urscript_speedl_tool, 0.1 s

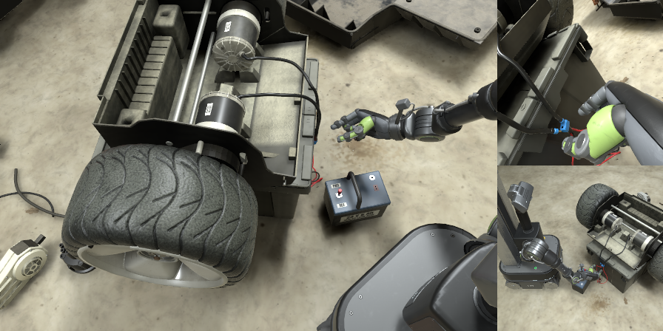R 146 859 547, -92 27 -30, -17 42 89, 26, tips 16 22 113, 17 79 113, 7 50 70, -12 46 63, -26 44 58. Camera 1119, -9 88 47, 99 10 0

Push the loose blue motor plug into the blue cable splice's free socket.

speedl(in_tool([0.036, -0.020, -0.010, 0.00, 0.00, 0.00]), a=5)
rq_move(175)
set_thumb([0.000, 0.000, 0.000])
set_index([0.000, 0.000, 0.000])
set_middle([0.000, 0.000, 0.000])
set_ring([0.000, 0.000, 0.000])
set_little([0.000, 0.000, 0.000])
